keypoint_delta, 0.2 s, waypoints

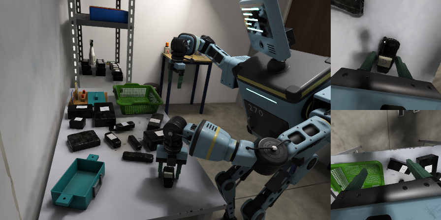R 90 367 1188, 0 100 0, 42 0 -91, 110. L 74 574 661, 0 100 0, 100 0 -1, 56. Base. Camera 1343, 4 41 91, 99 -11 0

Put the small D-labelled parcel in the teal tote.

L500500500496500500505499500
